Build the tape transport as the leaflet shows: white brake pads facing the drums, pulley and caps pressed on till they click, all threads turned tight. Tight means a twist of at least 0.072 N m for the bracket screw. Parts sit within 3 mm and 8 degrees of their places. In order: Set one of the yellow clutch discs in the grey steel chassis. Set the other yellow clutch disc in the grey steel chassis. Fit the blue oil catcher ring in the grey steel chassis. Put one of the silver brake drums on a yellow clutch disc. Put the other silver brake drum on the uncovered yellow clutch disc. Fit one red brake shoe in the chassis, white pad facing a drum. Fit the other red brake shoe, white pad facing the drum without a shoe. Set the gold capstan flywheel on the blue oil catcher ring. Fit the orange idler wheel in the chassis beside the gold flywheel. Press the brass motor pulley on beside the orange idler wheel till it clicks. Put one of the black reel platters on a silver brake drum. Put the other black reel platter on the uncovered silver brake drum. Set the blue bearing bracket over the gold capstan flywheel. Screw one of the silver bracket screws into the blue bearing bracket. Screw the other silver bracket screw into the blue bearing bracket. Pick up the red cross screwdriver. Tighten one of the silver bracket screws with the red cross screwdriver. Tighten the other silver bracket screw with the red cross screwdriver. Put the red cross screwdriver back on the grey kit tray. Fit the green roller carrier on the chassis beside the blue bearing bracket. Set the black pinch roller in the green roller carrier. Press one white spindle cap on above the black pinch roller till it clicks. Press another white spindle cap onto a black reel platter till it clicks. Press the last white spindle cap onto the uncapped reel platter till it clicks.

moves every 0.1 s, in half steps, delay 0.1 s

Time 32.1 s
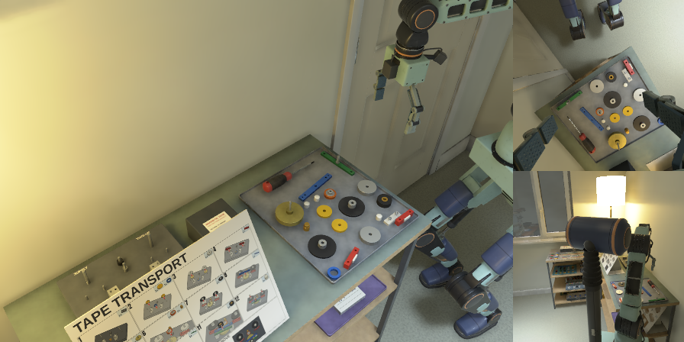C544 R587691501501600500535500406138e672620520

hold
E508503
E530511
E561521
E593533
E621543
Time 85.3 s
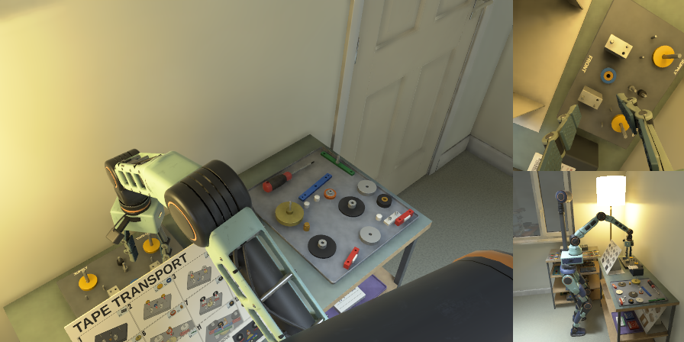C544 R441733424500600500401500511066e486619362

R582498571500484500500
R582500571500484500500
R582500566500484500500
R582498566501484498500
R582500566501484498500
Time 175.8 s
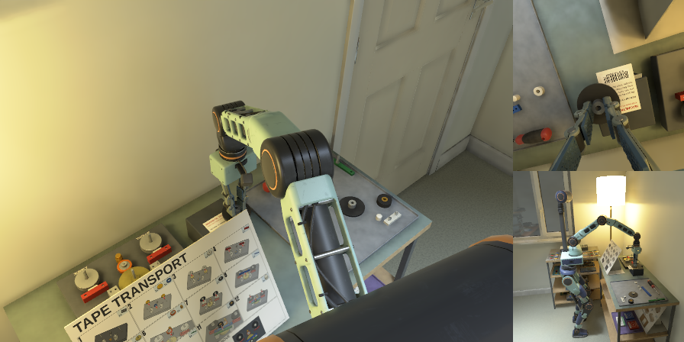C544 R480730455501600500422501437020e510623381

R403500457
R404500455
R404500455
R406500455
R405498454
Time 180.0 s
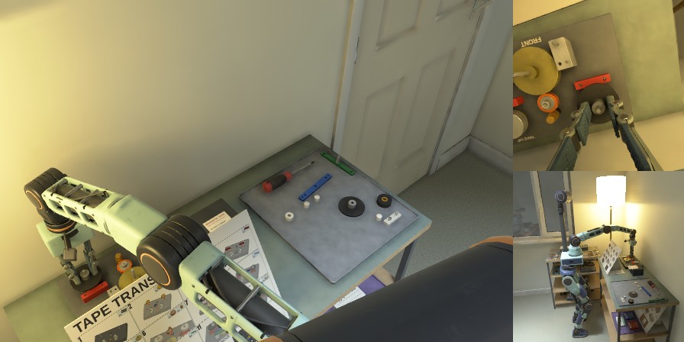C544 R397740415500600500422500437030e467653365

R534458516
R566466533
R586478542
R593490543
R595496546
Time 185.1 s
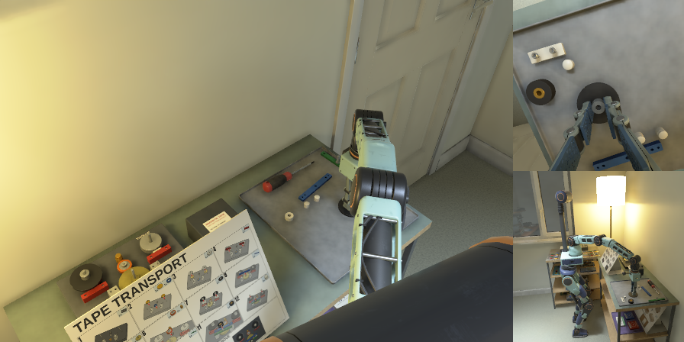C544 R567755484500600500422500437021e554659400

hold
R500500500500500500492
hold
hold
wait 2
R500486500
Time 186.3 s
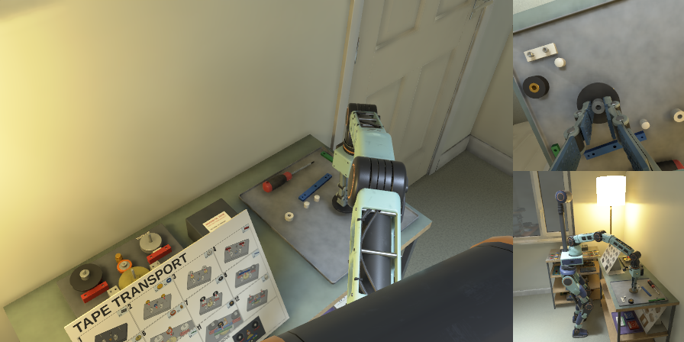C544 R557747480500600501422501437021e547644397

R399468471
R399470471
R397470470
R399472471
R396472472
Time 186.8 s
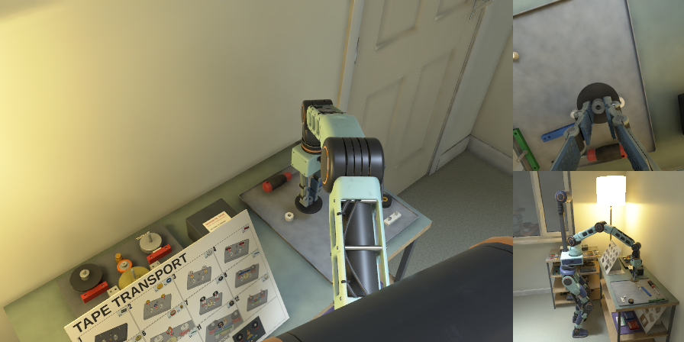C544 R529738472501600500422501437021e533631391

R397472470
R395474469
R397480470
R396484472
R396488472
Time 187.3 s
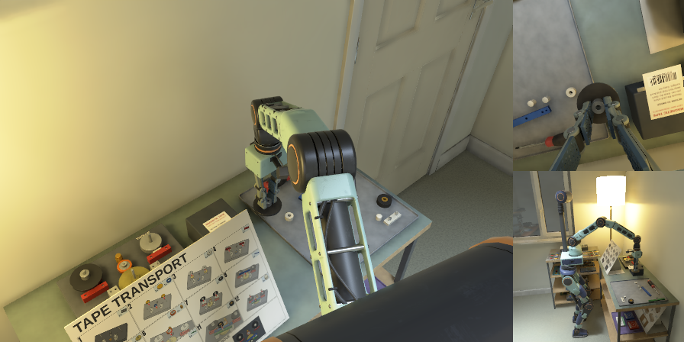C544 R500732463501600500422501437021e520625386

R394492471
R393496470499500502500
R393498468
R395498469
R393498468
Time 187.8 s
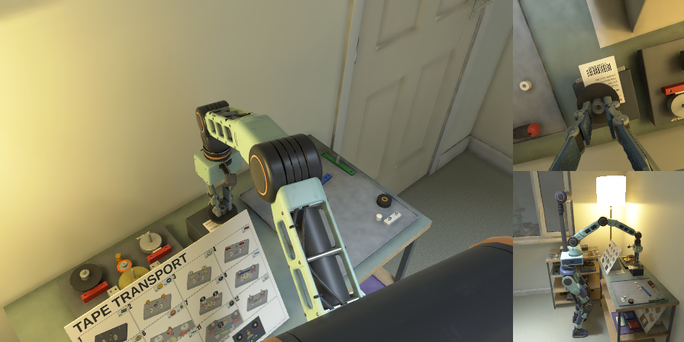C544 R471730455500600500422500437021e506627382

R394500471
R394500471
R397502470
R403502473
R416506477
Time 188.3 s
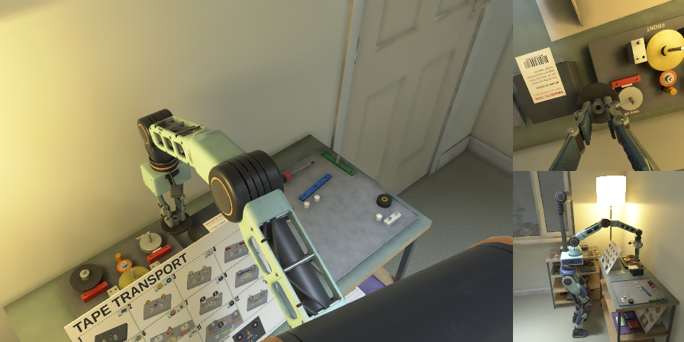C544 R442730446501600500422500437021e491635379

R440510483
R463512489
R486506496
R496502500
hold
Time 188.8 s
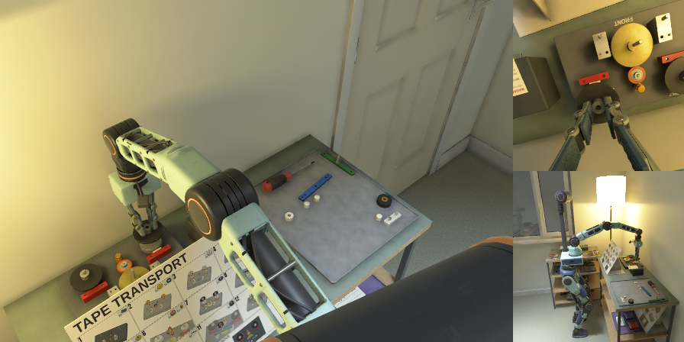C544 R431732443500600500422500437021e486640378

R500500500
hold
R500506500
R500512500
R500514500
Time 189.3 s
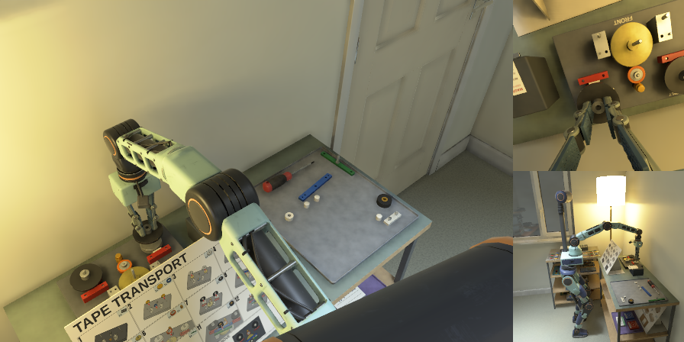C544 R431734443500600500422500437021e486641378

R500510500
R500506500
hold
R500500500
hold
R500502500
R500514500
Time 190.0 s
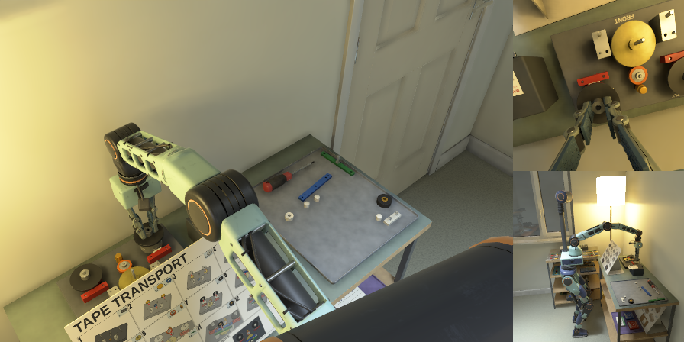C544 R431735443500600500422500437021e486642378

R500528500
R500532500
R500526500500500500510
R500514500500500500509
hold
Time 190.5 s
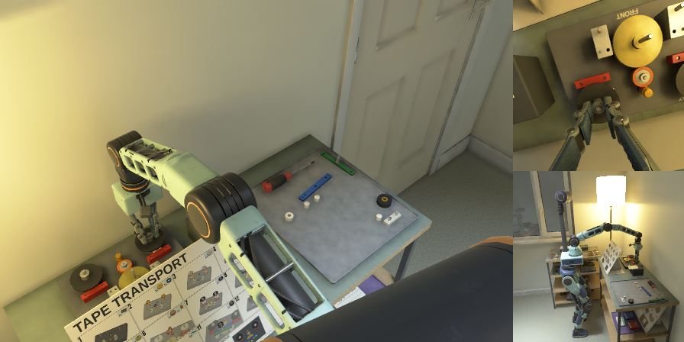C544 R431742443500600500422500437027e485644379

hold
hold
hold
R500484500
R504466502500502500497
R522458510502510501500
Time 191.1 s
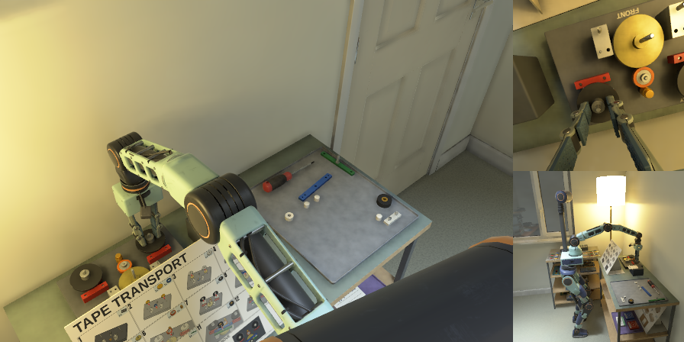C544 R431739443500600500422500437030e485643379

R546462519500520500500
R564476528500530500500
R572490531500534500500
R573498532500534500500
R575500533498534499500
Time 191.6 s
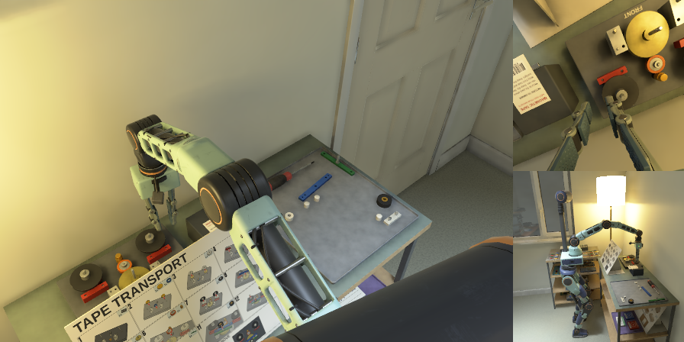C544 R445732449500600500410500457027e493635380

R575500533498536499500
R575500533500536500500
R573500532500534500500
R576500531500536500500
R573500532500536500500
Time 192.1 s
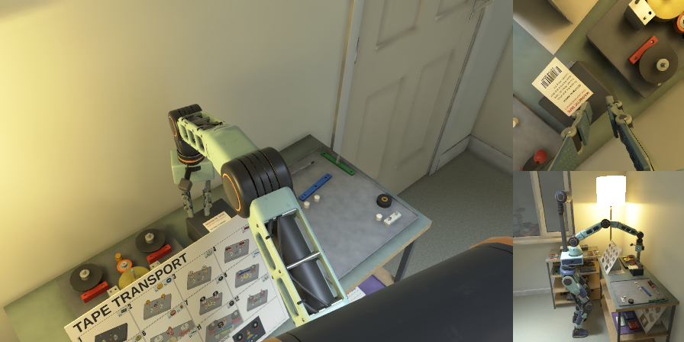C544 R466732458500600500401500489027e502633384

R575500533500536500500
R575504533500534500500
R573506532500534500500
R573510532501534498500
R572516531501534498500
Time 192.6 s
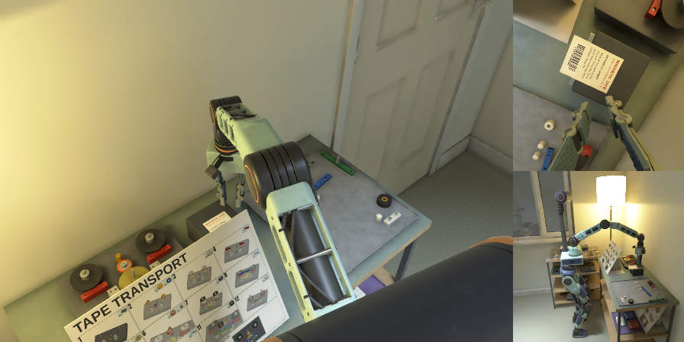C544 R486733467500600500403500523027e509634388

R572522531500536500500
R570526530500536500500
R568534529500534500500
R564540528502534501500
R559542525503534499500
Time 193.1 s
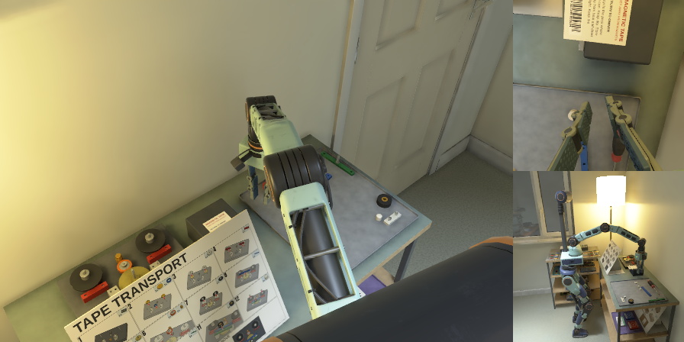C544 R505741476500600499416500554027e517643395

R551540524501530498500
R534534516500518500500
R522526510500508500500
R509512504
hold
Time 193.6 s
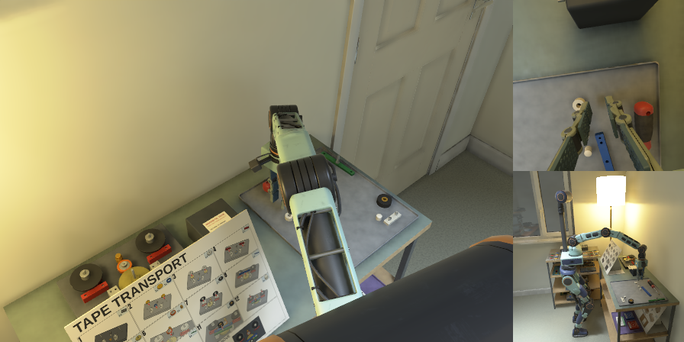C544 R516750480500600499427501569027e521651398

hold
hold
hold
B500496500
B500490500
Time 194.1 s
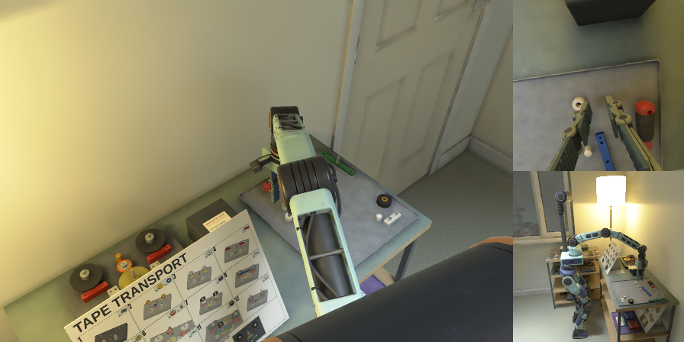C544 R516750481500600500427501569027e521650398

B500483500
B500478500
B499473500
B499469499
B500467499
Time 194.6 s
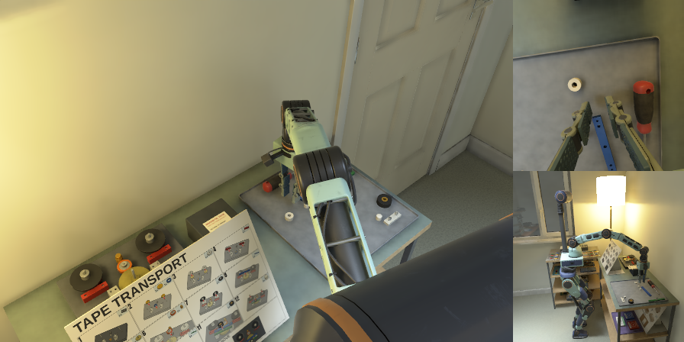C544 R526750489500600500427500569027e531650407

B500467500
B500467500
B499469500
B499473500
B500478500
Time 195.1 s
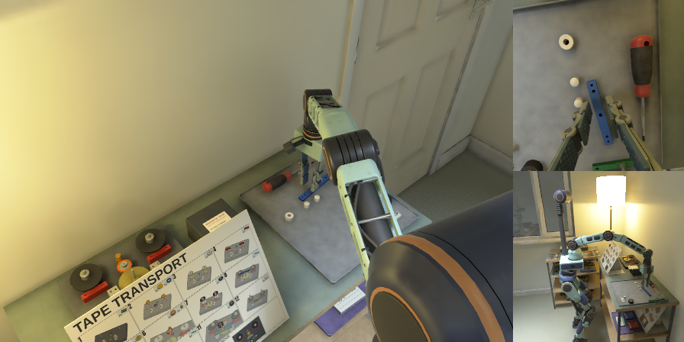C544 R540750500500600499427500569027e544650418

B500484500
B500490500
hold
hold
B500500500
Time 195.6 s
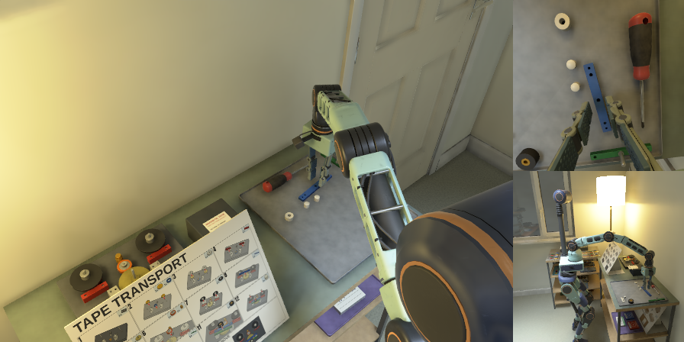C544 R543750503500600499427500569027e548650421

R498508499
R499518497
R497526497502498501500
R498526499
R500520500500500500500
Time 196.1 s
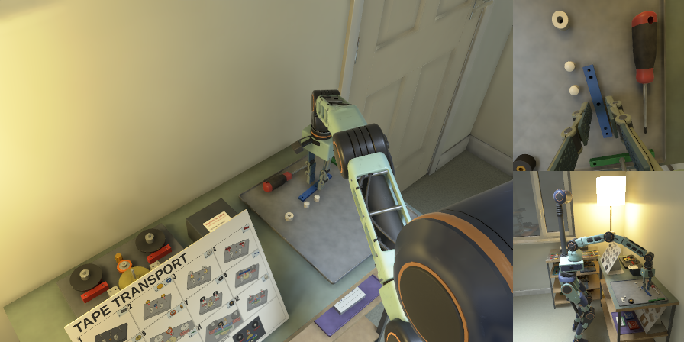C544 R543755503500600500427500568027e548652421

R500514500
hold
hold
R500500500500500500484
hold
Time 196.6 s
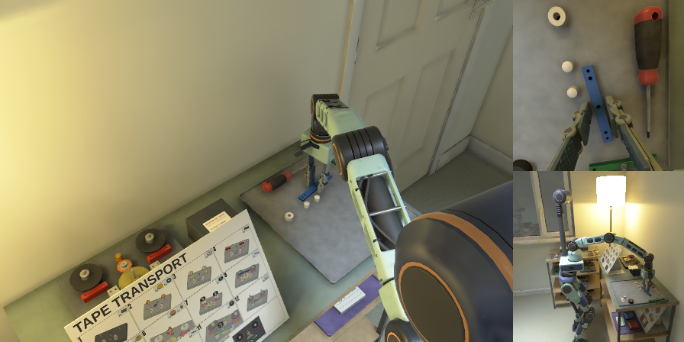C544 R543756503500600500427500568026e548653422

hold
hold
hold
hold
R500500500500500500490
hold
